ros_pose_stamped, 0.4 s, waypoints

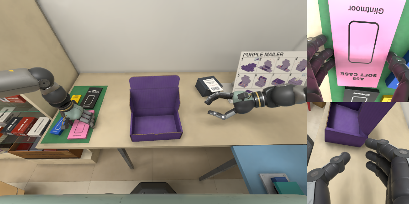R 456 -253 170, 19 83 -53, 90 7 43, 26, tips 0 -22 145, 23 21 147, 0 21 147, -23 21 147. L 464 383 17, 1 -1 -100, -5 100 -1, 92, tips 0 59 145, 23 -59 147, 0 -51 146, -23 -47 146. Base. Head 0 50. Camera 130 -1 595, 64 0 -77, 0 -100 0
right_pose: {position: {x: 0.4557, y: -0.2531, z: 0.1700}, orientation: {x: -0.517, y: -0.706, z: -0.444, w: 0.192}}
right_gripper: {position: 0.0258}
right_thumb: {thumb_x: 0.0000, thumb_y: -0.0223, thumb_z: 0.1448}
right_index: {index_x: 0.0230, index_y: 0.0207, index_z: 0.1468}
right_middle: {middle_x: 0.0000, middle_y: 0.0211, middle_z: 0.1469}
right_ring: {ring_x: -0.0230, ring_y: 0.0211, ring_z: 0.1469}
left_pose: {position: {x: 0.4644, y: 0.3830, z: 0.0166}, orientation: {x: -0.023, y: 1.000, z: -0.005, w: 0.007}}
left_gripper: {position: 0.0918}
left_thumb: {thumb_x: 0.0000, thumb_y: 0.0586, thumb_z: 0.1448}
left_index: {index_x: 0.0230, index_y: -0.0588, index_z: 0.1468}
left_middle: {middle_x: 0.0000, middle_y: -0.0509, middle_z: 0.1464}
left_ring: {ring_x: -0.0230, ring_y: -0.0472, ring_z: 0.1463}
base: {forward: 0.0000, left: 0.0000, turn_left: 0.000}
head: {pan: -0.001, tilt: 0.872}

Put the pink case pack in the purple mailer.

right_pose: {position: {x: 0.4564, y: -0.2526, z: 0.1698}, orientation: {x: -0.516, y: -0.707, z: -0.444, w: 0.191}}
right_gripper: {position: 0.0260}
right_thumb: {thumb_x: 0.0000, thumb_y: -0.0223, thumb_z: 0.1450}
right_index: {index_x: 0.0230, index_y: 0.0214, index_z: 0.1472}
right_middle: {middle_x: 0.0000, middle_y: 0.0203, middle_z: 0.1462}
right_ring: {ring_x: -0.0230, ring_y: 0.0214, ring_z: 0.1471}
left_pose: {position: {x: 0.4642, y: 0.3843, z: 0.0161}, orientation: {x: -0.023, y: 1.000, z: -0.001, w: 0.006}}
left_gripper: {position: 0.0704}
left_thumb: {thumb_x: 0.0000, thumb_y: 0.0436, thumb_z: 0.1458}
left_index: {index_x: 0.0230, index_y: -0.0517, index_z: 0.1478}
left_middle: {middle_x: 0.0000, middle_y: -0.0410, middle_z: 0.1473}
left_ring: {ring_x: -0.0230, ring_y: -0.0379, ring_z: 0.1463}
base: {forward: -0.0002, left: 0.0000, turn_left: 0.000}
